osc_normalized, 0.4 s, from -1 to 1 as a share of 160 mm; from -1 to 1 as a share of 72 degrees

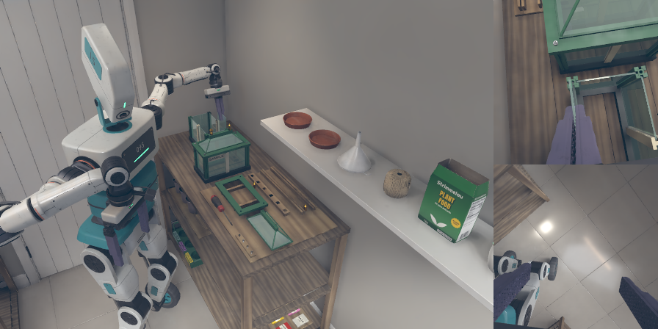R 320 -349 342, 0 0 -100, 0 -100 0, 128. L 163 738 195, 24 -23 -94, -68 -73 1, 2. Base. Camera 888 -999 1159, -26 79 -56, 95 32 0

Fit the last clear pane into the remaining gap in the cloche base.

[0.000, 0.000, 0.000, 0.000, 0.000, 0.000, -1.00, 0.001, -0.001, -0.287, 0.000, 0.000, 0.000, 1.00, 0.000, 0.000, 0.000]
